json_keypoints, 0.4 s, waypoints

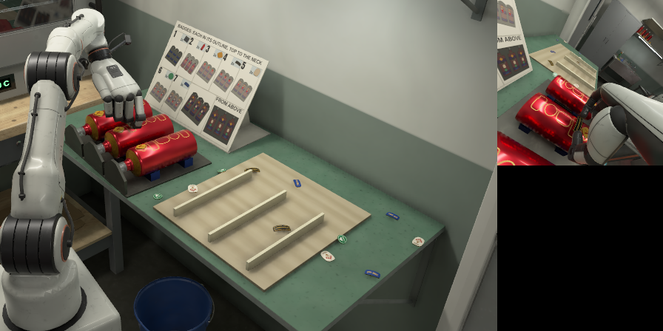R 472 421 105, 0 -5 -100, 10 -99 5, 20, tips 24 38 155, 24 95 157, 9 63 91, -14 60 81, -31 59 73. Base. Camera -172 -921 949, 53 65 -55, 80 -60 7
{"arm": {"points": [471.6, 427.7, 224.5, 469.7, 441.1, 103.6, 473.5, 401.3, 105.8], "thumb": [23.8, 37.8, 154.9], "index": [23.9, 94.9, 156.7], "middle": [9.0, 63.4, 90.7], "ring": [-14.5, 60.3, 80.7], "little": [-31.1, 58.8, 73.1]}, "base": [0.0, 0.0, 0.000]}

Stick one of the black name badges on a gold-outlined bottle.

{"arm": {"points": [471.5, 428.4, 221.5, 470.1, 434.6, 101.0, 472.5, 409.3, 102.4], "thumb": [23.7, 40.9, 154.0], "index": [24.0, 91.8, 155.7], "middle": [9.0, 63.3, 92.7], "ring": [-14.6, 59.8, 82.4], "little": [-30.3, 58.4, 75.3]}}
